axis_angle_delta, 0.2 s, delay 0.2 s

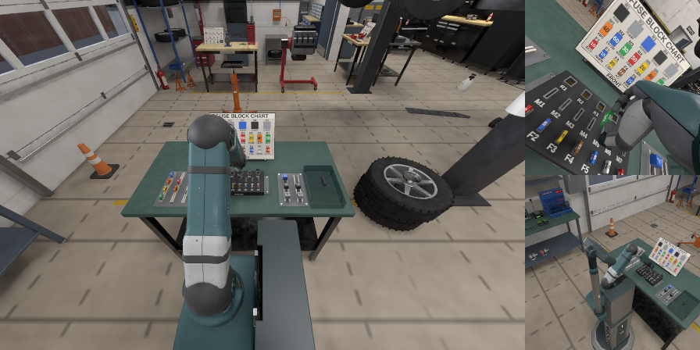R 63 -591 113, 0 0 -100, -2 -100 0, 14, tips 17 26 107, 17 66 108, 7 44 63. Base. Head -90 47. Camera -62 93 817, 0 -69 -73, -100 0 0

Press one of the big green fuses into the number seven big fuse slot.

position: 0.0 0.0 0.0; rotation: 0.04 0.95 -0.30 0.1; gripper: 0.0; thumb: 0.0 0.6 -0.2; index: 0.1 -0.7 -0.3; middle: 0.0 0.0 0.0
base: -7.7 0.0 0.0
